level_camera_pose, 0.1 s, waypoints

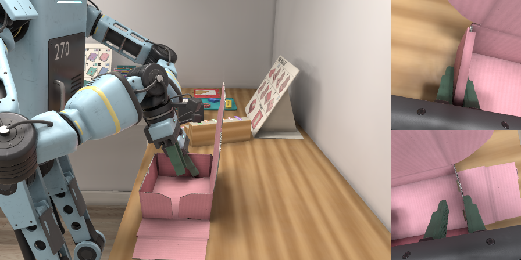R -31 358 823, 34 94 -2, -4 -1 -100, 26. L 1 471 1054, 51 86 -2, -5 1 -100, 9. Base. Camera 494, 0 31 95, 100 -1 0
R492589456534594498496499400026 L500618513551586498495501400009 B500500500

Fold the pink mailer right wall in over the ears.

R493589455534594498495499400026 L500621513552585498495501400007
